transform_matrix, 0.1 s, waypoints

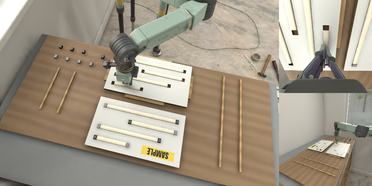R 680 117 65, 0 0 -100, 100 8 0, 0. Base. Camera 971 246 737, -36 -9 -93, -31 95 3
matrix: -0.082 0.997 -0.003 0.680 0.997 0.082 0.001 0.117 0.001 -0.003 -1.000 0.065; gripper: 0.000
base: 0.000 0.000 0.000

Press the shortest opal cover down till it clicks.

matrix: -0.082 0.997 -0.003 0.681 0.997 0.082 0.001 0.117 0.001 -0.002 -1.000 0.064
